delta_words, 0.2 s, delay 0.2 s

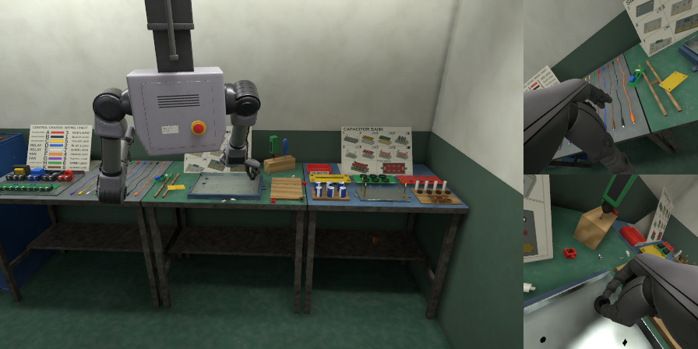R -59 775 1744, 4 100 4, 91 -5 42, 1, tips 14 34 124, 21 58 126, 5 43 75, -11 40 66, -27 37 60. L -667 591 1494, 0 100 0, 20 0 -98, 96, tips 15 12 123, 26 -105 124, 5 -106 125, -16 -106 122, -40 -102 103. Base. Camera 1599, 0 40 92, 100 1 0

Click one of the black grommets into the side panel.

R right 1 down 17 near 5 tipaway 0t501500500i500500500m500500500r500499500l500501500 L near 1 B500500500
